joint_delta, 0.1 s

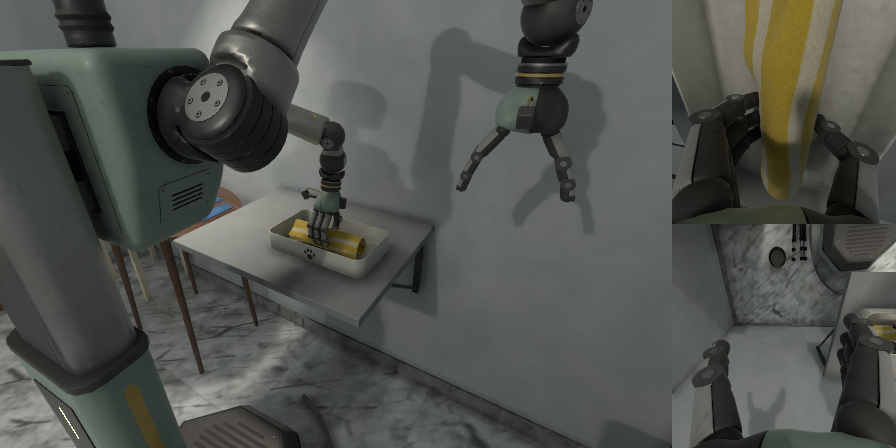R joints 140 3 97 112 59 42 57, 311 -580 1144, 0 0 -100, 0 100 0, 126, tips 0 -75 145, 23 74 147, 0 74 147, -23 74 147. L joints 92 -20 -124 54 -66 31 -18, 498 -119 838, -18 3 -98, 98 -8 -18, 55, tips 0 41 145, 23 -33 147, 0 -32 147, -23 -32 147. Torso joints 744. Base. Camera -263 -568 1338, 78 42 -46, 47 -88 -2

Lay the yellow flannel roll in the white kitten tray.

R500500500499500501500500 L501498499498499502498508t500505500i500487500m500486500r500486500
